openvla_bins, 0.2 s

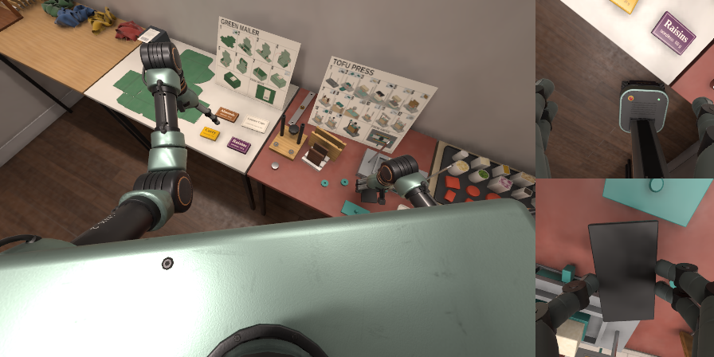R 403 41 795, 13 29 95, -98 -8 16, 51, tips 0 -33 145, 12 35 147, -12 36 147. L -252 -191 697, 0 39 92, 99 -10 4, 126, tips 0 75 145, 12 -74 147, -12 -74 147. Base. Camera 832, 0 -39 -92

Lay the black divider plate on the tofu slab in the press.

130 129 129 128 128 128 75 128 128 128 128 128 128 128 128 128 130 128 127 128 128 128 255 128 128 128 128 128 128 128 128 128 111 106 125
